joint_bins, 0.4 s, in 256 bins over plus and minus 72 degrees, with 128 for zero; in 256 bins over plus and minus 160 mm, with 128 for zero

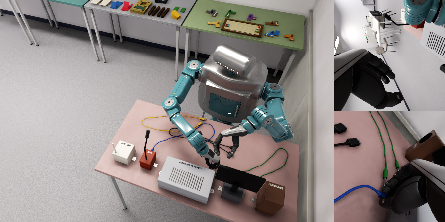R joints 94 9 -73 68 93 -67 -39, 585 61 49, 7 1 -100, -2 100 0, 8, tips 15 37 124, 21 59 125, 5 60 125. L joints 109 20 -40 76 67 -82 -55, 686 111 372, 76 7 -65, -9 100 0, 30, tips 15 -24 124, 21 -69 126, 4 -69 125. Torso joints 164. Base. Camera 1248 120 1286, -57 -28 -77, -43 90 -1

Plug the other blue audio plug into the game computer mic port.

129 124 129 119 129 127 122 0 128 128 128 128 128 128 128 128 128 128 128 128 128 128 128 128 80 128 128 128 128 128 128 128 128 128 128 128 128 128
